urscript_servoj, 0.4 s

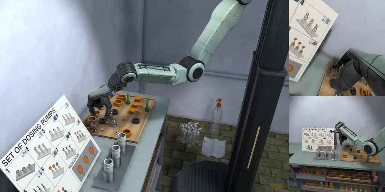R joints -41 28 78 -30 -84 52, 630 355 125, -1 -1 -100, 97 -24 0, 27, tips 20 24 148, 20 88 150, 8 53 89, -14 49 80. Torso joints 742. Camera 267 1446 883, 13 -86 -50, -98 -17 4
servoj([-0.7110, 0.4915, 1.3621, -0.5202, -1.4685, 0.9064])
rq_move(195)
set_thumb([0.020, 0.024, 0.148])
set_index([0.020, 0.088, 0.150])
set_middle([0.008, 0.053, 0.089])
set_ring([-0.014, 0.049, 0.080])
set_torso([0.742])

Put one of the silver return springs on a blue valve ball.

servoj([-0.5956, 0.4724, 1.2773, -0.4031, -1.2409, 0.6944])
set_index([0.019, 0.088, 0.150])
